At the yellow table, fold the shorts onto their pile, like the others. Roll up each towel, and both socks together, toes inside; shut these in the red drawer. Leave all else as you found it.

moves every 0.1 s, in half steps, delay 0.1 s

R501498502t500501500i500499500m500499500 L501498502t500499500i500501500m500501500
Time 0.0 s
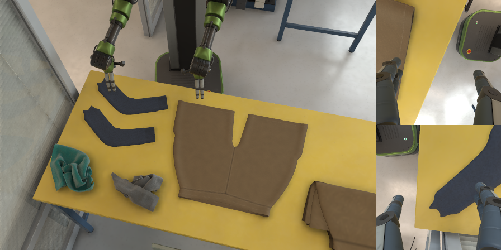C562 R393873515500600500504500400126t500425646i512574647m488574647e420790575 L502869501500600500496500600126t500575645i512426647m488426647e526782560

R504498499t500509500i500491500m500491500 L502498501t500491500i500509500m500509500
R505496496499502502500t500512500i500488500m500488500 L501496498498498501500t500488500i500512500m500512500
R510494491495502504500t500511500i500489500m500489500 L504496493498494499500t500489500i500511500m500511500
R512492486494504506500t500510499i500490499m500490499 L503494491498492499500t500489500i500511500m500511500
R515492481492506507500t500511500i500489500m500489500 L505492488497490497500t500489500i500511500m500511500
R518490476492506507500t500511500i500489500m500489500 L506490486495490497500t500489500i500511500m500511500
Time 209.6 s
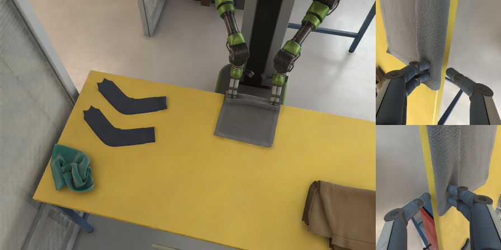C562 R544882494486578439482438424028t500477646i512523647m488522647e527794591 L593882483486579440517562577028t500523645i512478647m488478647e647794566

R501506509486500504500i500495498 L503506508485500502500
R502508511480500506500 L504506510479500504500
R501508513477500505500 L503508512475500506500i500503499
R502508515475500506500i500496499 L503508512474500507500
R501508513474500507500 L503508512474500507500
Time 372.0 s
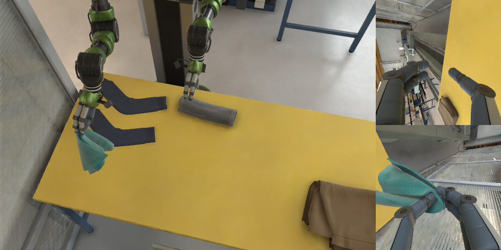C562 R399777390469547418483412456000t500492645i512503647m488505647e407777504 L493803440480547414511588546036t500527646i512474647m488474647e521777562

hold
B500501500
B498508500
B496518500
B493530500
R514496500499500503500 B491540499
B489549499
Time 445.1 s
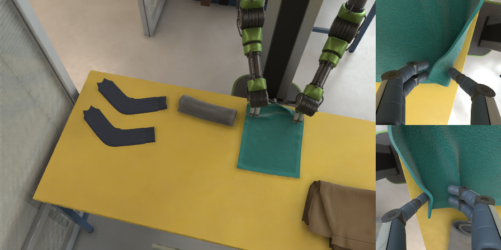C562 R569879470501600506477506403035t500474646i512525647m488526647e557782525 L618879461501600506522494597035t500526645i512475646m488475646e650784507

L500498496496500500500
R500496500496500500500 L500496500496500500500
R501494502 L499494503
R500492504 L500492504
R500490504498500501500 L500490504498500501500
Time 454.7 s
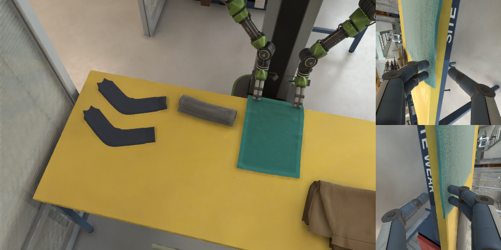C562 R574887490481550415489413452034t500474646i512525647m488525647e536784569 L622887479481550415511587549035t500526645i512475647m488475647e688783538

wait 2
Rm500498500
hold
R500500500
hold
Li500501499
hold
Rm500499500 Lm500502499
Li500501500
R500500500t500504500i500496500m500495500 Lt500496500i500504500m500505500
R499498498t500505500i500495500m500494500 L500498500t500495500
R499494498t500505500 L499494498t500495500i500504500
R499492498t500505500i500495500m500493499 L499492498t500495500i500505500m500506500
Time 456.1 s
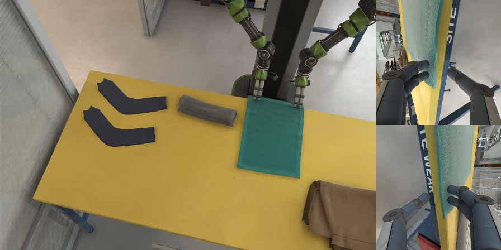C562 R574887490481550415489413452028t500477646i512523647m488523647e536784569 L622887479481550415511587549029t500523645i512477646m488477647e688782538

R498492497t500505500i500495500m500493499 L499492498t500495500m500506500
R498492497t500505500i500495500m500493499 L499490498t500495500i500505500m500506500
R498492497t500505500i500494500m500494500 L499490498t500495500i500505500m500506499
R501490497t500505500i500494500m500494500 L501490497t500495500i500505500m500506499
R501490497t500505500i500494500m500494500 L501490497500502500500t500495500i500505500m500506500
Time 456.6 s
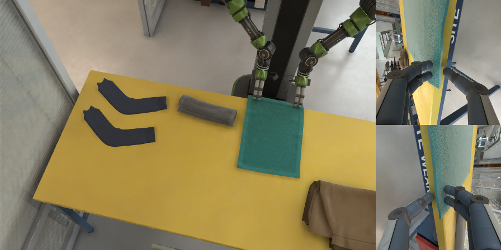C562 R573885489481550415489413452016t500484646i512517647m488516647e535783570 L622885479481550416511587549017t500516645i512482647m488483647e689782539

R499490498502500499500t500505500i500494500m500494500 L500490496t500495500i500505500m500505500
R499490498t500505500i500494500m500494500 L498490497t500495500i500505500m500505500
R499490498t500505500i500494499m500493499 L498490497t500495500i500505500m500506500
R499492498t500505500i500493499m500493499 L499490498t500495500i500505500m500505500
R499494498t500506500i500493500m500492499 Lt500495500i500505500m500506500
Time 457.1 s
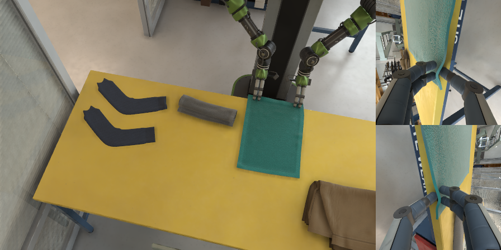C562 R573883489481550416488414451002t500490646i512510647m488510648e535783571 L622883478480550416511587549002t500509646i512489647m488490647e690782540

Rt500502499i500494499 Lt500494499i500506499m500507499
Ri500492499m500492499 Lt500498499i500507499m500508499
Rt500509496i500494497m500493497 Li500507499m500506498
Rt500511496i500493497m500492496 Li500507499m500504498
Rt500512496m500493496 Lt500495498i500503499m500505498
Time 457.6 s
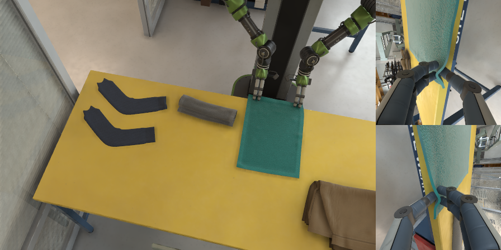C562 R573882489481550416488414451000t500489647i512506648m488506649e534783572 L622882478480550416511587549000t500510647i512493648m488493649e690782540

Lt500489495i500507496m500510496
Lt500483492i500511494m500514494
Lt500480490i500514493m500517492
hold
hold
hold
L499500498
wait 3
R500496496504500500500 L501498497505500497500
R500492496511500498500 L500492496511500495500
R499486494518502496500 L499486494520498494500t500483492i500512495m500514494
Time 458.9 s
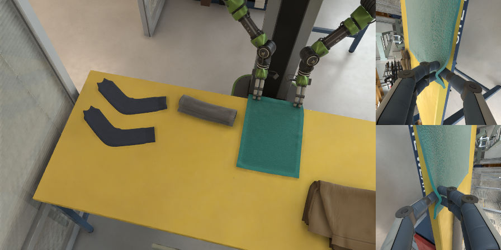C562 R573882489481551416488414450000t500491647i512506648m488507648e534783572 L622882477480551416512586549000t500509646i512494647m488494648e690782540

R498482489526502493500 L497480492528498492500t500487494i500508496m500511495
R499478487532500491500 L496478490532500491500t500491497i500505498m500508497
R499476484535500492500 L495478489537500491500
R499478484537500491500 L497478488538500493500t500490496
R498478485539500490500t500511495i500492496m500492496 L496478486540500492500t500489495i500507497m500509496
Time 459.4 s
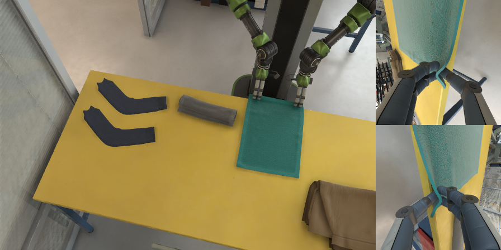C562 R573879487483567427485425435000t500491647i512506648m488506648e538783576 L621879476484567427516575565000t500509647i512494647m488494648e687782546

R496480482539500490500t500512495m500491496 L495480484539500490500m500510496
R494480480539500490500t500513494i500491496 L493480481539500490500t500488494i500508496
R495482477539500490500i500490496m500490496 L493482478539500490500t500487494i500509496m500511495
R494484475539500490500t500514493i500490495 L494484475539500490500t500486494m500512495
R493488474539500490500t500515493i500489495m500489495 L493488474539500490500t500485493i500510496
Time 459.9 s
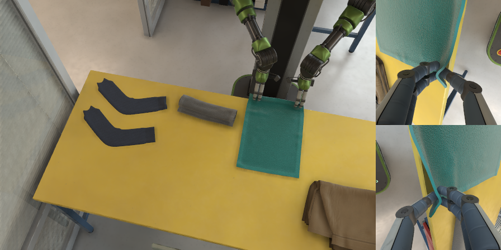C562 R572875484488585449481447417000t500491647i512506648m488506647e547785572 L621875473489585449520552583000t500510647i512494647m488494648e677784545

R495492473539500490500t500516492m500488495 L493492474539498490500t500484492m500513494
R494496471540500492500t500517492i500488495 L493496474540498492500t500483492i500511495
R494496471541500491500i500487494m500487494 L495498473541500491500m500514494
R492498472541500491500t500518491 L494498471540500489500t500482491i500512494m500514493
R492498472539500490500t500519491i500486494m500486494 L494498471539500490500t500481490m500515493
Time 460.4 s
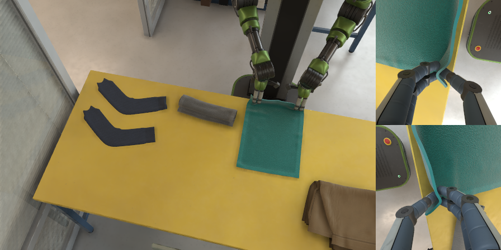C562 R571874479494597475478474406000t500492647i512506647m488506647e553787556 L619874468494597475522526594000t500510647i512495647m488495648e664787533

R493500474535500492500t500520490i500486493 L493498474534500490500t500480490i500513494
R493500474531500493500m500486493 L494500475531500493500
R495504477527500495500 L493504478528500492500m500515493
R493506478525500494500 L494508480525500494500
R494510480521500496500 L494512480522500493500
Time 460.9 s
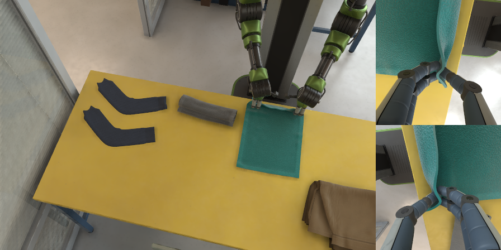C562 R570875473500600500477500403000t500492647i512505647m488505647e556785535 L618875463500600500523500597000t500509647i512495647m488495647e654785515

R496512482518500496500 L497512483518500496500
R496510486514500496500 L496510486514500496500
R496508490 L499508491
R498504497504500500500 L500504496504500500500
hold
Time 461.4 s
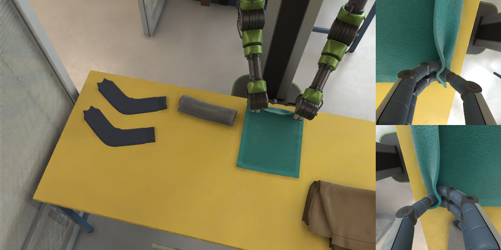C562 R569877469503599513478513403000t500492647i512505647m488505647e557781520 L617877459503599513522487597000t500509647i512495646m488495647e647782501

R501498502
hold
hold
hold
Rt500516491i500489494m500489494 Lt500483491i500510495m500512494
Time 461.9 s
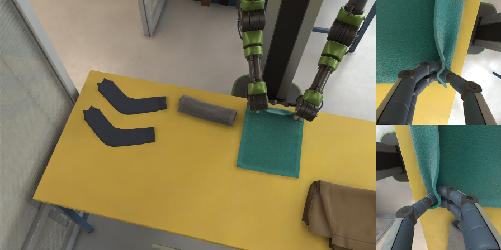C562 R569877469503599513478513403000t500492647i512505647m488505647e557780519 L617878459503599514522486596000t500509647i512495646m488495647e647781501

Rt500503496i500501498m500501498 Lt500496496i500498498m500499498
Rt500488499i500515500m500515500 Lt500511498i500485500m500485499
Rt500482499i500519500m500519500 Lt500517500i500481501m500480500
Rt500482501i500518501m500518501 Lt500517501i500482501m500481501
Rt500490500i500510500m500510500 Lt500509500i500490500m500490500
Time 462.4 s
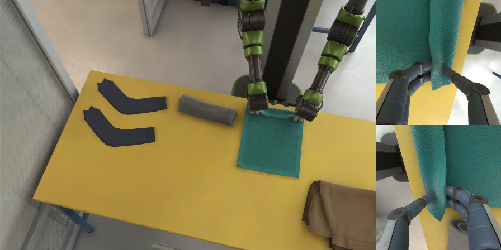C562 R569877469503599513478513403022t500480645i512519647m488519646e557780519 L617878459503599514522486596023t500521645i512481647m488481646e647781501

Rt500497500i500504500m500504500 Lt500503500i500496500
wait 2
R500500500
L500498500
hold
R500498500 L499498498
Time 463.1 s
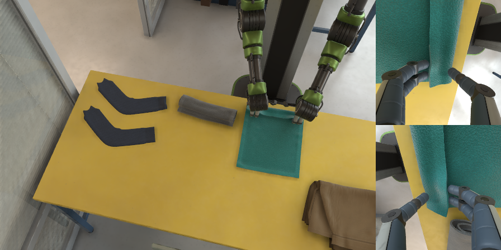C562 R569877469503599513478513403035t500474645i512525647m488525646e557780519 L617878459503599514522486596035t500526646i512474647m488475646e647781501

R499498498 L499498498
R499498498499500498500 L499498498497500499500
R498500497 L501498497
R498500497 L501500497
R500500496498500501500 L500500496498500501500
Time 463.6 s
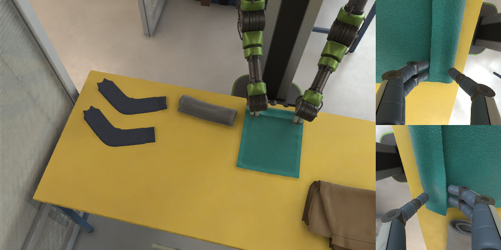C562 R569877468503599513478513403035t500474645i512525647m488525646e557780518 L617877458503599513522487597035t500526646i512474647m488475646e647781501

R497500492496500500500 L497500492497500502500
R497500488 L497500488494500501500
R497500483494500501500 L495500484494500501500
R496500479492500503500 L494500480492500503500
R494500480492500503500 L494500480492500503500
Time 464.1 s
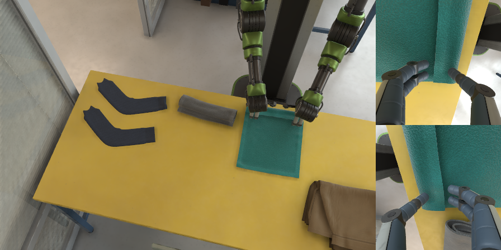C562 R568878466503599510478511403035t500474645i512525647m488525646e557779517 L617878455503599510523490597035t500526646i512474647m488475646e646781499

R496500482492500503500 L497500483492500503500
R497500488492500503500 L497500488494500501500
R500498496494500501500 L499498494494500501500
R499496503496500500500 L500496500
R500494504 L500494504
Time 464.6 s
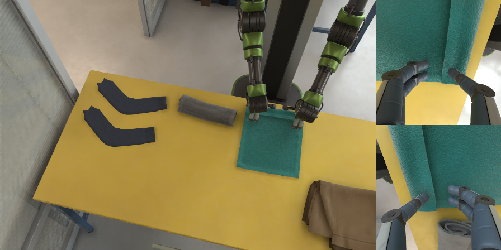C562 R567878462501600505477505403035t500474645i512525647m488525646e557779517 L616878452501600505523495597035t500526646i512474647m488475646e646781500

R500492504497500499500 L500492504497500499500
R500490504 L500490504
R500490504498500501500 L500490504
R500488504498500501500 L500488504498500501500
R503488505 L501488506
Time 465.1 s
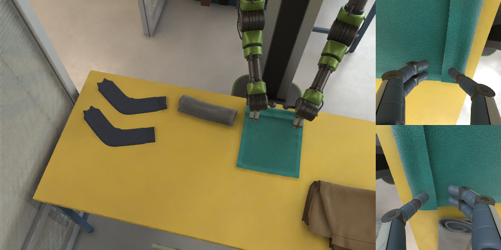C562 R567877463501600504477504403035t500474645i512525647m488525646e557780519 L616877453501600504523496597035t500526646i512474647m488475646e647782501

R501488506498500501500 L501488506497500502500
R503488508496500500500 L504488510496500500500
R502488511494500501500 L504488510494500501500
R504488514494500501500 L504488514494500501500
R506488520492500503500 L506488520492500503500
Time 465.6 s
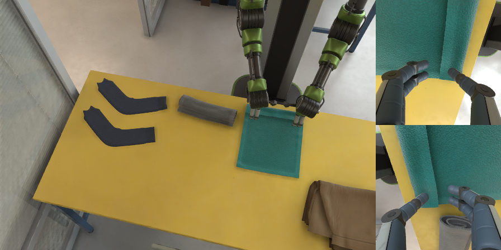C562 R568874464501600502477502403035t500474645i512525647m488525646e557782524 L616874454501600501523499597035t500526646i512474647m488475646e649783505

R506486529489500502500 L506488525489500502500
R508486535488500503500 L507486531488500503500
R508484540486500504500 L508484535486500504500
R509484541486500504500 L507484538486500504500
R510486539486500504500 L508486535486500504500
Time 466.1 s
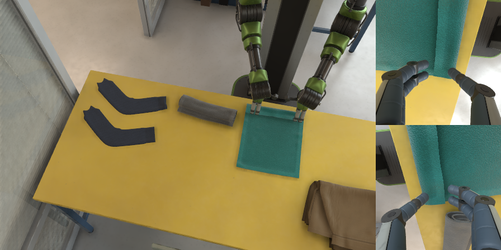C562 R569872469499600494477494403035t500474645i512525647m488525646e556785536 L617872458499600494523506597035t500526646i512474647m488475646e654785515

R507490531489500502500 L506490529489500502500
R506492520491500501500 L506492520492500503500
hold
hold
hold
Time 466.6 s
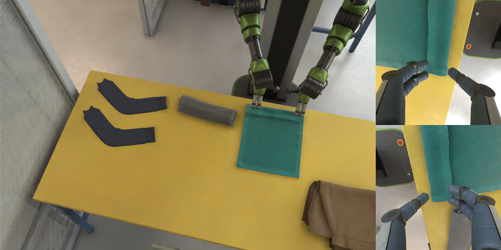C562 R570870475497599486478486404035t500474645i512525647m488525646e555786547 L618870464497599486522514596035t500526646i512474647m488475646e659787525

hold
hold
R500500504
L500498504
R500500504
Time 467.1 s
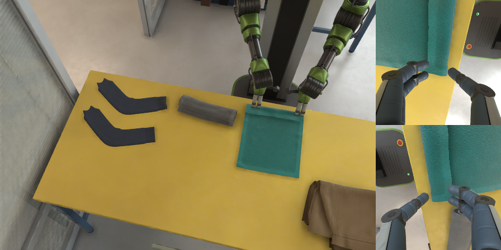C562 R570870475497599486478486404035t500474645i512525647m488525646e555786547 L618870464497599486522514596035t500526646i512474647m488475646e659787525

hold
L502500503
R501498502
L501500502
hold
R500502504 L500502504
R501510506 L503508508
R501518509 L503516512
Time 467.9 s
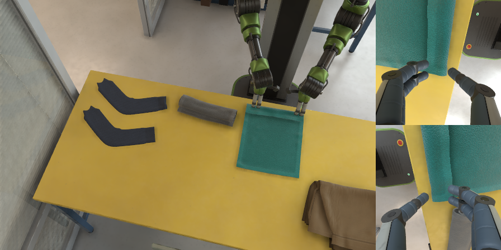C562 R570870475497599486478486404035t500474645i512525647m488525646e555787547 L619870464497599486522514596035t500526646i512474647m488475646e659787525

R504522510 L503522512499500498500
R504524510501500502500 L503526512
R503524508 L504526510
R500526504 L503526508
R500526504 L500526504
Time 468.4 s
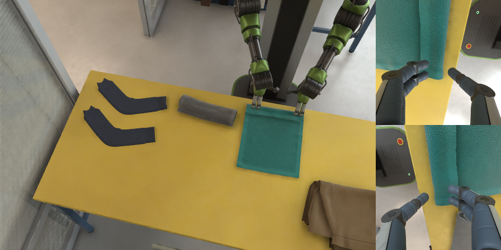C562 R571875477497599487478486403035t500474645i512525647m488525646e555786547 L619875466498599486522514596035t500526646i512474647m488475646e659787525

R499526503 L499526503
R501524502 L499524503
R501518502 L501520502
R501510502
hold
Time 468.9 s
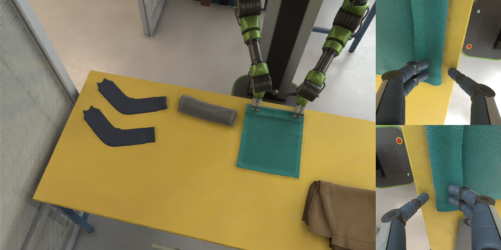C562 R571880477497599487478487403035t500474645i512526647m488525646e555786545 L619880466498599486522514596035t500526646i512474647m488475646e659787524

Ri500499500 Li500501500
hold
Lm500500501
hold
Rm500499500
hold
Rm500499501 L501500502
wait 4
R501502506 L501498506
R503502512m500500499 L502500511m500500499
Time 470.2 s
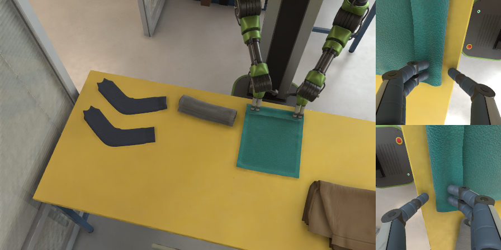C562 R571880477497599487478486403034t500474645i512525647m488525647e555786544 L619880466497599486522514596034t500526646i512475647m488475647e658787524

R504502521497500499500 L504500518
R506502529 L506500525498500501500
R506502529496500500500 L505500527497500502500
R506502529494500501500 L506502525495500503500
R505504523488502503500t500498501 L504502518489500505500
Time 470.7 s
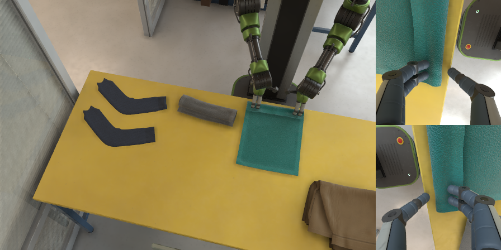C562 R572880481497599485478485404033t500475645i512525647m488525646e555787549 L620880470497599485522515596034t500526646i512475647m488475646e660787527

R504506518482500504500 L503506517483500506500
R504506514475500506500 L502506515475500506500m500500501
R504508514471500506500 L503508517471500506500
R504508514469500507500 L505506516469500507500
R504508514467500507500 L504506514468500509500i500501499m500501500
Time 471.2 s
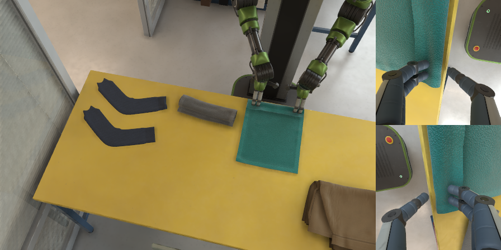C562 R572882484493595470478469407035t500473646i512525647m488525646e553787558 L620881473493595470521530593034t500526646i512475647m488474647e666786535

R504508514467500507500 L504508514468500509500
R502508515467500507500 L504508514468500509500
R504508514468500509500m500500501 L504508514468500509500
R504508514468500509500 L504508514468500509500
R504508514468500509500 L502508515468500509500
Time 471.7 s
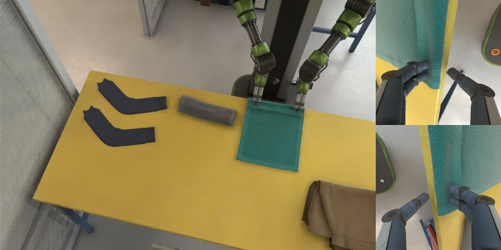C562 R573883486487584447481445419035t500473646i512525647m488526647e546785570 L621883475488584447519554582034t500526646i512475646m488475647e677784544

R502508515467500507500m500499500 L501508513468500509500i500500501m500501500
R502510515468500509500 L504508514468502509500
R503510512469500507500 L503508512468502509500
R503508512469500507500m500499499 L503508512468500509500
R503508512468500506500 L502508511468500509500
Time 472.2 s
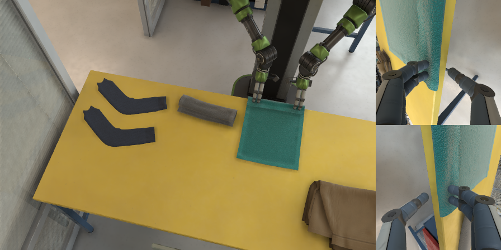C562 R573885488483570431484428432035t500473646i512525647m488526647e541784573 L622884477484570431516571568034t500526646i512475647m488475647e683783545

R502508511469498507500m500499499 L505508511468500509500
R504508510469498507500 L502508511470500509500
R503506508475498506500m500499500 L501506509476500508500
R503504505481500503500i500498499 L499504506483500506500
L499502503
